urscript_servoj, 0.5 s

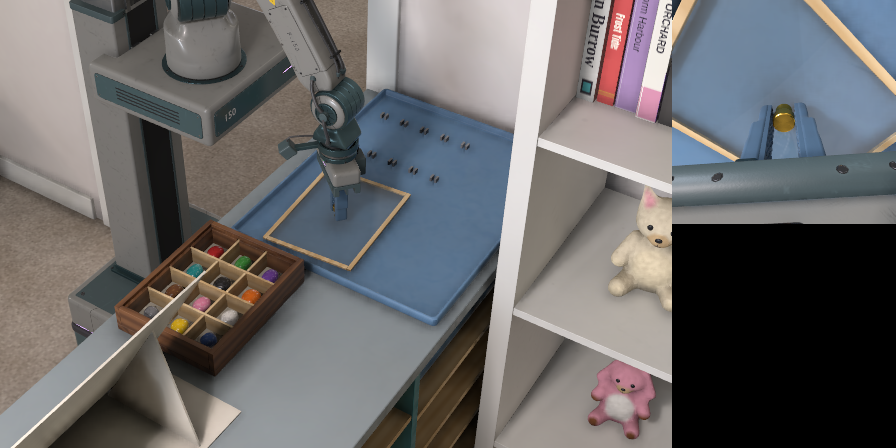R joints 40 38 23 117 -28 30 -46, 479 -160 30, 1 0 -100, -76 65 0, 19. Torso joints 493. Base. Camera 1302 -1418 1291, -42 63 -65, 84 55 0
servoj([0.6915, 0.6681, 0.3975, 2.0413, -0.4916, 0.5185, -0.7982])
rq_move(211)
set_torso([0.493])
set_base([0.000, 0.000, 0.0000])

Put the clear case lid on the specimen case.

servoj([0.9054, 0.5599, 0.5202, 1.9858, -0.4048, 0.6908, -0.9884])
rq_move(254)
set_base([0.000, 0.000, 0.0002])
